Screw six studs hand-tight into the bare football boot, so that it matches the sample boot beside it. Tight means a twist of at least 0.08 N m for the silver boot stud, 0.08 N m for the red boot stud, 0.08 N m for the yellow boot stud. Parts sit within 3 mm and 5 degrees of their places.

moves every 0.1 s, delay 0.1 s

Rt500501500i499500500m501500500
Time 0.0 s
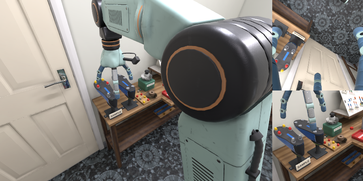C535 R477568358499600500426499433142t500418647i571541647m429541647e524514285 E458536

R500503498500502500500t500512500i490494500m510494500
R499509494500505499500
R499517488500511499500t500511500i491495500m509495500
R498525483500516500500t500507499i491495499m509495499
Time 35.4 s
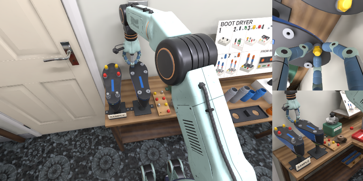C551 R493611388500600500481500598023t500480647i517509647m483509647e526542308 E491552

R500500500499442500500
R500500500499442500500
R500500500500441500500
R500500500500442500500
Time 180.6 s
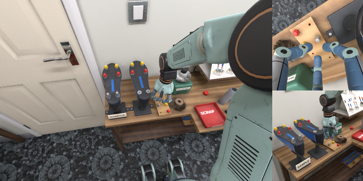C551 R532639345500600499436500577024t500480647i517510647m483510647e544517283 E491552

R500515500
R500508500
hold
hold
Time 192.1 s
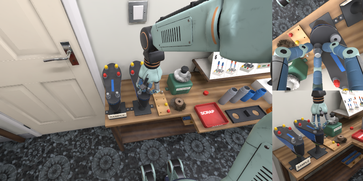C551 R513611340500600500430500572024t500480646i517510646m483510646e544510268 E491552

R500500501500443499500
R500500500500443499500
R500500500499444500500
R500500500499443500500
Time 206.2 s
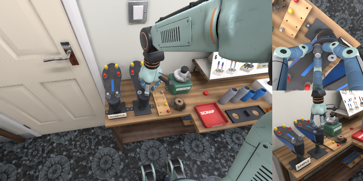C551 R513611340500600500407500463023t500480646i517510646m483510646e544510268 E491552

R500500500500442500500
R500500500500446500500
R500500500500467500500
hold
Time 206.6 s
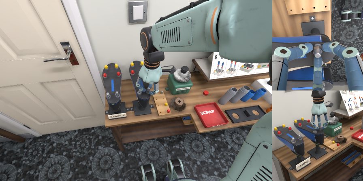C551 R513611340500600500464500407023t500480646i517510646m483510646e544510268 E491552

hold
hold
Rt500504500i496498500m503498500
hold
Ri496498500
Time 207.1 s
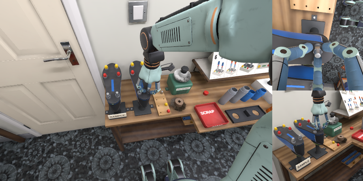C551 R513611340500600500474500403022t500481646i516509647m483510646e544510268 E491552

R500500500500501500500t500504500i496497500m503498500
R500500500500503500500t500504501i498499500m503498501
R500500500500508500500t500502501i500500499m504498501
R500500500500526500500t500502499i495498498m503498499
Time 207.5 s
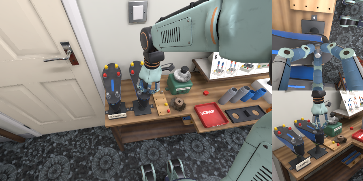C551 R513611340500600500472500404015t500485647i513507647m486508647e544510268 E491552

R500501500500546500500t500505496i490495495m507495495
R500501500500556500500t500508495i487493494m509493493
R500500500500557500500i487493493m510493493
R500500500500559500500t500509496i486493493m511493493
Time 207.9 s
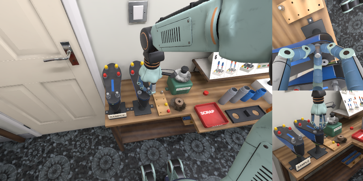C551 R513611340500600500424500435013t500486646i512507647m487508646e544510268 E491552

R500500500500558500500t500510495i486493492m512493493
R500500501500558500500
R500499501500558500500
R500499501501559500500
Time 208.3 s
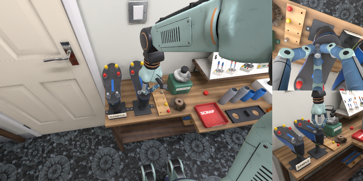C551 R513611340500600500401500515012t500486646i512507646m488507646e544510269 E491552

R500500501501558500500
R500499500500558500500
R500499501500559500500
R501500501500559500500
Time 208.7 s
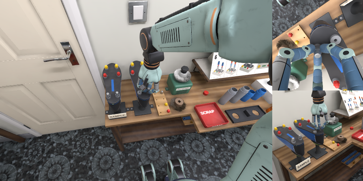C551 R513611340500600500448500585012t500486646i512507646m488507646e544510269 E491552

R501499500501558500500
R500499500501558500500
R500500500501557500500
R501500500500558500500
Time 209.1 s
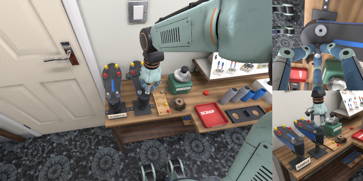C551 R513611340500600500532500595012t500486646i512507646m488507646e544510268 E491552

R501499500500558500500
R500499500500557500500
R500499500501558500500
R501500500501558500500
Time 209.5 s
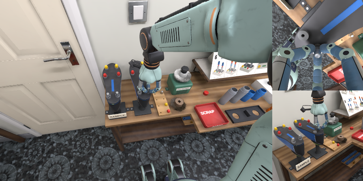C551 R513611340500600500592500538012t500486646i512507646m488507646e544510269 E491552

R500499500501558500500i487493493
R500499500500558500500
R500500500500554500500
R500499500500534500500
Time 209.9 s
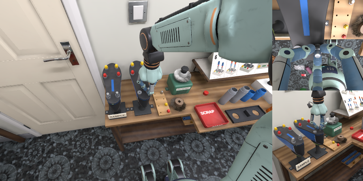C551 R513611340500600500589500454012t500486646i512507646m488507646e544510268 E491552

R500499500500512500500
Rt500508496i489493494m510494494
Rt500506497i492494495m508495495
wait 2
Rt500503499i495497498m504498498
R500499500500498500500t500501500i499500500m501500500
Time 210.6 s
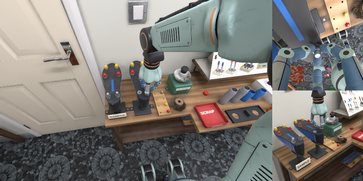C551 R513611340500600500571500430013t500486646i512507646m487507646e544510269 E491552

R500499500500494500500t500498500i502501500m498501500
R500500500500487500500t500496500i503502500m497502500
R500500500500470500500
R500500500500453500500t500498500
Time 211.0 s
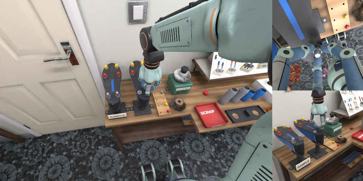C551 R513611340500600500578500437017t500484646i514508647m485508646e544510269 E491552

R500500500500445500500t500499500i502501500
R500500500500443500500t500499500i502501500
R500500500499443500500m499500500
R500500500499443500500
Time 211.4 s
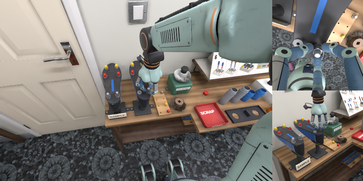C551 R513611340500600500600500509022t500481646i516509647m484509646e544510268 E491552

R500500500500442500500
R500500500500443500500
R500500500499443500500
R500501500499443500500
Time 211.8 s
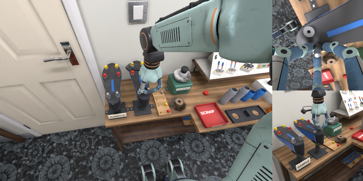C551 R513611340500600500559500581023t500481646i517510647m483509646e544510268 E491552

R500500500500443500500
R500500500500442500500
R500500500500443500500
R500500500499443500500
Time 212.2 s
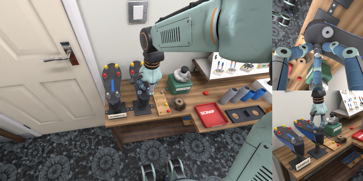C551 R513611340500600500478500597023t500481646i517510647m483509646e544510268 E491552

R500500500499443500500
R500500500500444500500
R500500500500443500500
R500500500500442500500
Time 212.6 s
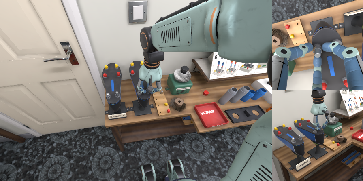C551 R513611340500600500412500548023t500481646i517510647m483509646e544510268 E491552

R500500500500444500500
R500500500500447499500
R500500500500466499500
R500500500500488500500
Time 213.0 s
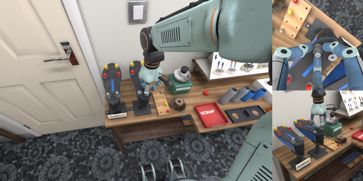C551 R513611340500600500405500467023t500481646i517510647m483509646e544510268 E491552

hold
hold
Rt500504500i495497500m504498500
hold
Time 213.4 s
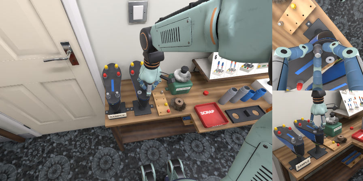C551 R513611340500600500409500458023t500481646i517510647m483509646e544510268 E491552

Rt500504500
Rt500505500i495497499m504498500
Ri499500499m504498500
Rt500502499i495497498m503498499
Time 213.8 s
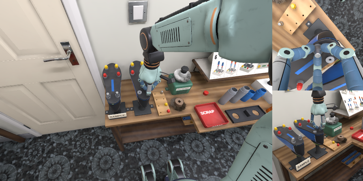C551 R513611340500600500409500458015t500485647i513508647m486508647e544510268 E491552

Rt500508495i487492492m511494493
R500500500500504500500t500511493i482490489m515491490
R500500500500525500500i483490490
R500500500500546500500i484491491m514492492
R500499500500556500500t500511494i483491490m515492491
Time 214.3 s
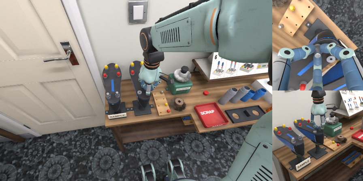C551 R513611340500600500404500472012t500486646i512507646m488507646e544510268 E491552

R500499500501559500500t500513493i481490488m517491489
R500499500501558500500t500514493i479489487m519489488
R500499500500558500500t500515492i478489486m519488487
R500499500500559500500
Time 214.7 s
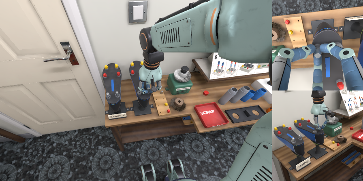C551 R513611340500600500416500554012t500486646i512506646m488507646e544510268 E491552

R500499500501559500500
R500499500501557500500
R500499500500558500500
R500499500500559500500
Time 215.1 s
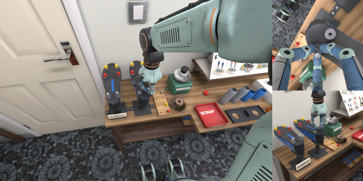C551 R513611340500600500487500599011t500486646i512506646m488507646e544510269 E491552

R500499500501559500500
R500499500501559500500
R500499500501559500500
R500499500501558500500
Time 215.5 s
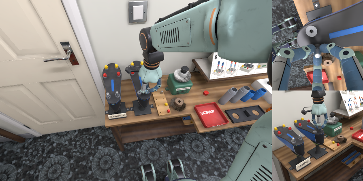C551 R513611340500600500567500574011t500486646i512506646m488507646e544510269 E491552

R500499500501558500500
R500499500500558500500
R500499500500559500500
R500499500501557500500
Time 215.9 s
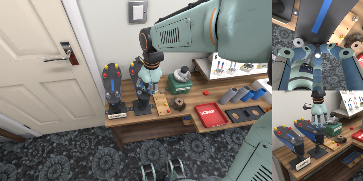C551 R513611340500600500600500495011t500486646i512506646m488507646e544510269 E491552

R501499501501554500500t500510495i483495491m512490492
R501499501500534500500t500512494i480495490m513488491
R501499501500513500500t500514493i477495488m514485489
Rt500516492i474495486m515483488
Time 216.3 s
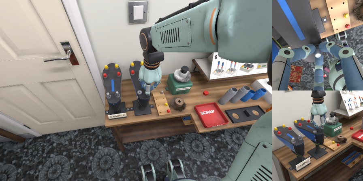C551 R513611340500600500572500431012t500486646i514503646m491510646e544510269 E491552

Rm514482488
Rt500512494i482493490m511486491
Rt500504498i493499497m504495497
Rt500499500i501501500m499501500
Rt500497500i502502500m497502500
Rt500496500i503502500m497502500
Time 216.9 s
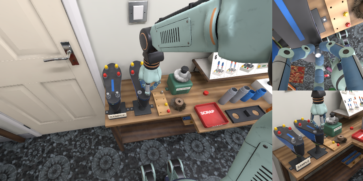C551 R513611340500600500571500430015t500485646i516503647m490511646e544510269 E491552

hold
Rm499500500
Ri501503500m498499500
Ri500504500m497498500
Rm496498501
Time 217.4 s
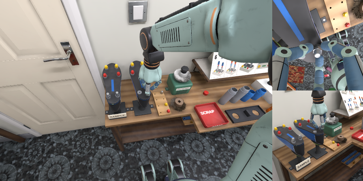C551 R513611340500600500571500430021t500481646i518506647m487512646e544510268 E491552

R500498500t500499501
R500492500i500501500
R500484500500499500500t500499500
R503476503500490500500
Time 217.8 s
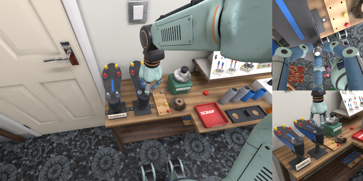C551 R513609340500600500571500430023t500480647i518509647m484510647e544510268 E491552

R507473507500479500500
R511481511500466500500
R514493515499455500500
R515500517499450500500
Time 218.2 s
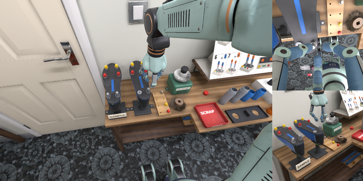C551 R517600344500600500592500462024t500480646i518509647m483510647e545509266 E491552

R516501517500450500500
R516501516500450500500
R515501515500449499500
R515501516500449499500
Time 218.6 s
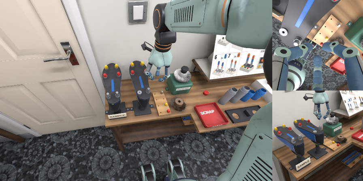C551 R523600351499600500594501535024t500480646i518509647m483510647e545511271 E491552

R515501517500449500500
R516501517500449500500
R516501516500449500500
R515501516500449500500
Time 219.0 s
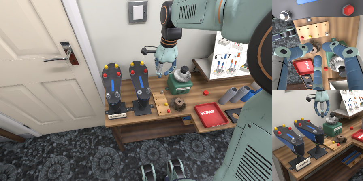C551 R530600359500600500543500590024t500480646i518509647m483510647e546513276 E491552

R515502516500450500500
R515505516500450500500
R515512516500451499500
R512527514500458499500
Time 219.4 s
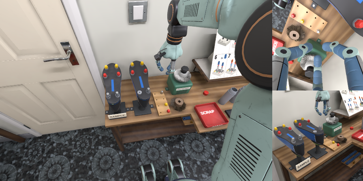C551 R536602366499600500470500595024t500480646i518509647m483510647e546516281 E491552

R509541510500468500500
R505551506500482500500
R502555502
R500555500
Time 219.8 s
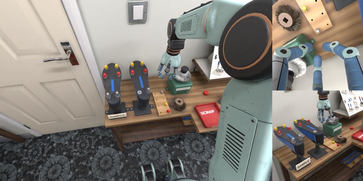C551 R540621369500600499436500577024t500480646i518509647m483510647e547521290 E491552

R500551500
R500543500
R500535500
R499523500
